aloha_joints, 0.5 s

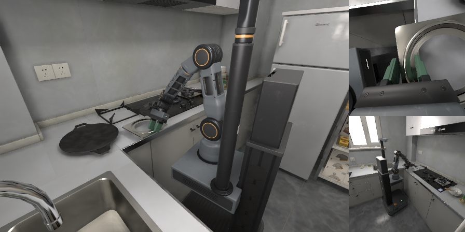R joints 3 6 134 49 52 54, 377 95 46, 3 59 -80, 100 -5 0, 36. Torso joints 369. Base. Camera -211 661 512, 55 -71 -44, -79 -61 -1
[0.055, 0.103, 2.341, 0.854, 0.911, 0.950, 0.38, 0.369, 0.000, 0.000, 0.000]

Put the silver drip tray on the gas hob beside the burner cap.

[0.081, 0.115, 2.295, 0.827, 0.943, 0.963, 0.00, 0.369, 0.000, 0.000, 0.000]
